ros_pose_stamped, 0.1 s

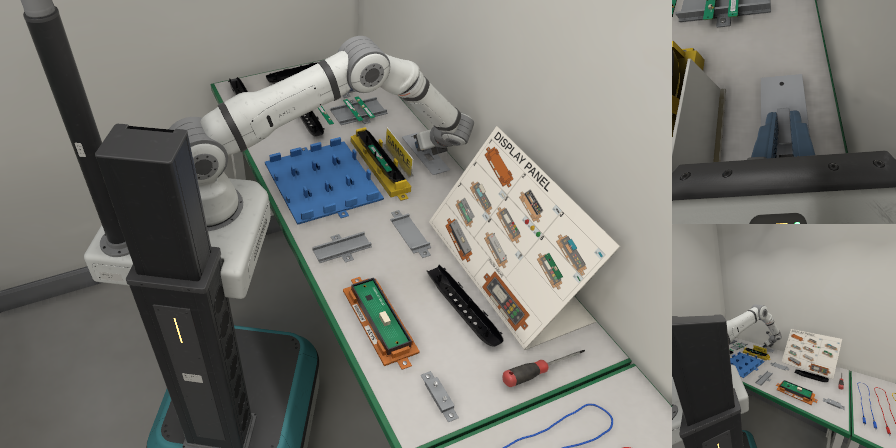R 540 -482 24, 61 37 -71, 52 -86 0, 13. Base. Camera -924 -445 1127, 70 10 -70, 15 -99 0
pose: {position: {x: 0.5402, y: -0.4819, z: 0.0237}, orientation: {x: -0.890, y: -0.247, z: -0.369, w: 0.104}}
gripper: {position: 0.0129}
base: {forward: 0.0000, left: 0.0000, turn_left: 0.000}

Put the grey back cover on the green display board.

pose: {position: {x: 0.5403, y: -0.4820, z: 0.0274}, orientation: {x: -0.890, y: -0.247, z: -0.369, w: 0.103}}
gripper: {position: 0.0000}
